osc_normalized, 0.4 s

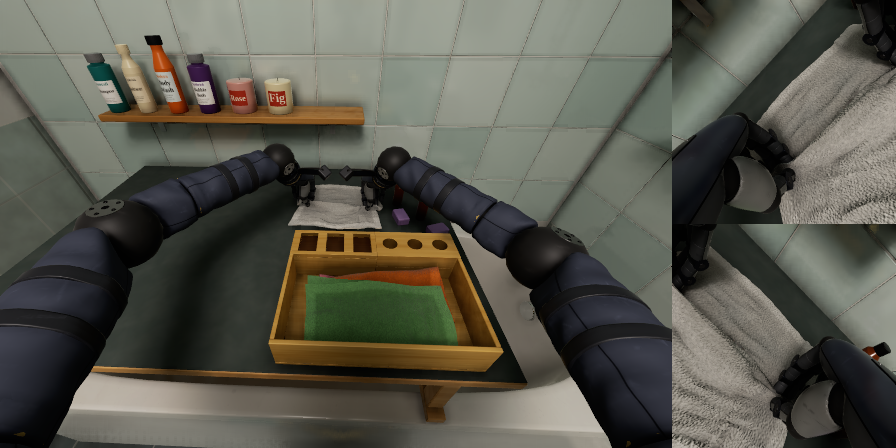R 746 -95 16, 4 1 -100, 99 15 4, 3, tips 16 41 122, 20 59 125, 4 60 125, -13 55 121, -28 57 109. L 758 86 16, 4 0 -100, -97 26 -4, 1, tips 16 -46 120, 21 -62 125, 4 -62 124, -13 -57 122, -27 -58 109. Base. Head 0 40. Camera 133 0 460, 77 0 -64, 0 -100 0

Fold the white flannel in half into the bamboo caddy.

[-0.001, 0.003, 0.023, 0.000, 0.000, 0.000, 1.00, 0.003, 0.012, -0.004, 0.003, -0.013, -0.003, 0.005, -0.014, -0.003, 0.000, -0.008, 0.001, 0.000, -0.006, 0.000, 0.001, 0.000, 0.026, 0.000, 0.000, 0.000, 1.00, 0.000, 0.000, 0.000, 0.000, 0.000, 0.000, 0.000, 0.000, 0.000, 0.000, 0.000, 0.000, 0.000, 0.000, 0.000, 0.000, 0.000, 0.000, 0.000, 0.000]
